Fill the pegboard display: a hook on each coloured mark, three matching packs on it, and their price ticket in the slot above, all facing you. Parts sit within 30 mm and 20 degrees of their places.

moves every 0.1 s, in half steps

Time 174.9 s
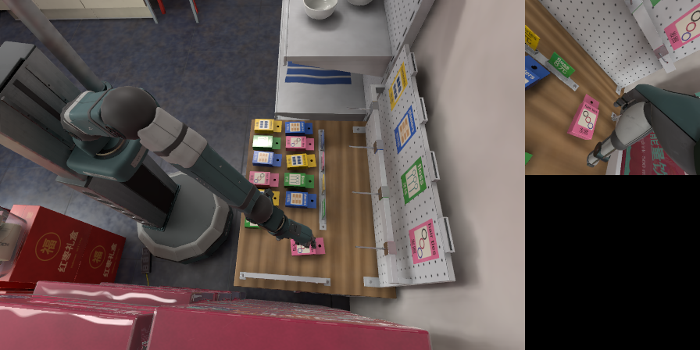C565 R510716289495598483597501476068t515491624i515603625m506544574e430600329

R530528494470464500500
R527542494469466502500
R520554495473472501500
R509550497482482501500
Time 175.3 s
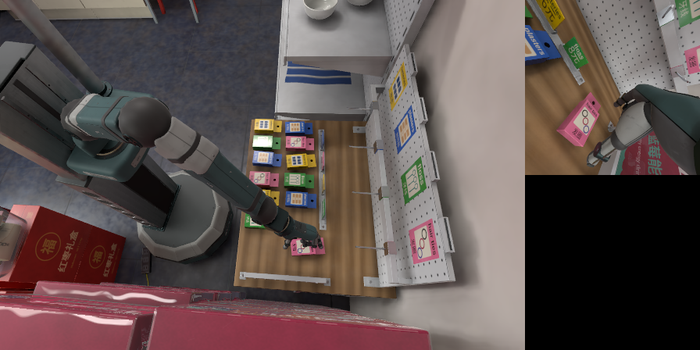C565 R516724286502592462600499501068t515491624i515603625m506544574e434608328

R503538500490490501500
R501520501
R501508501499498499500
hold
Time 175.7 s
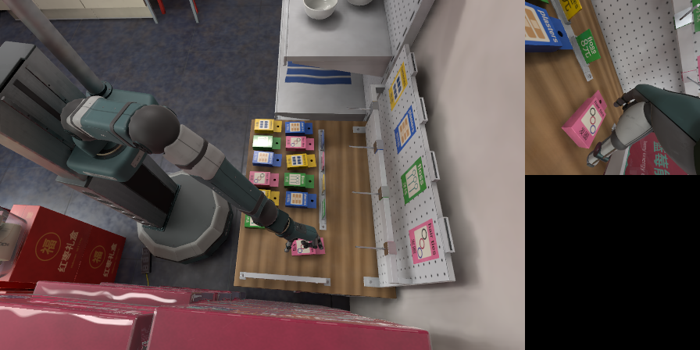C565 R517729286503591458600499506068t515491624i515603625m506544574e436612328

hold
R499514499t500506501i500493501
R500530497i500492501
R500538497t500505500
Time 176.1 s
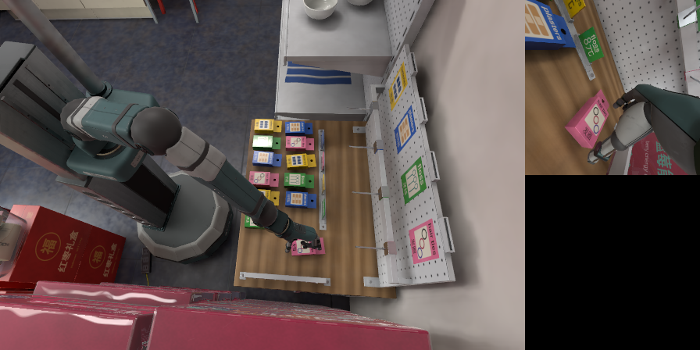C565 R516732286503590457600499506061t515495625i515597626m506544574e437614327

R501534499t500503500i500495500
R500524500t500503500i500496500
R500514500500500500500t500504500i500496500
R500506500i500496500
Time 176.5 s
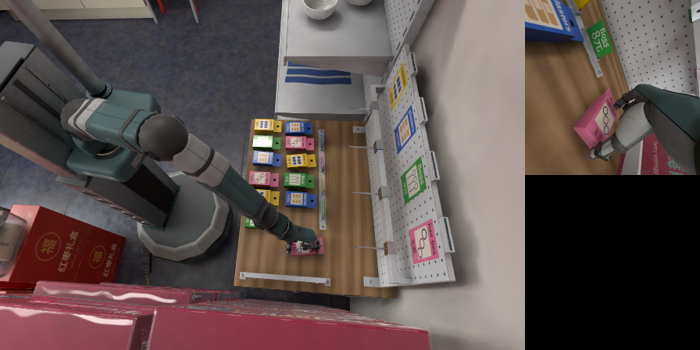C565 R517737286503590457600499506055t515498625i515592626m506544574e438618326

R500504500t500501500i500499500
Rt500504501i500494501m500500498
R500500500t500505501m501500497
R500480500t500507501i501493501
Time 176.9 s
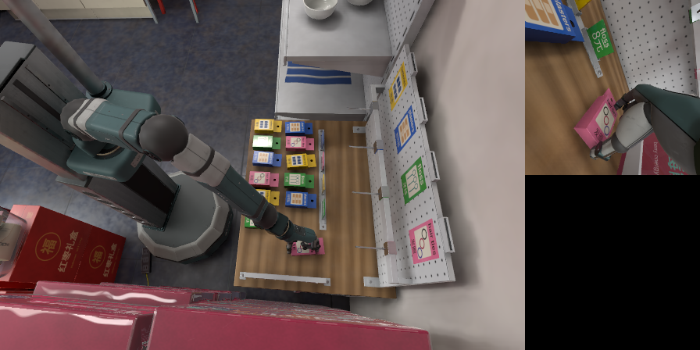C565 R517737286504590457600499506053t515499625i515590626m506544572e438618327

R500456497500502497500m500500497
R504436496498506483500m500500497
R507430493495510469500i500494500m500500497
R513438491494512456500m500500497
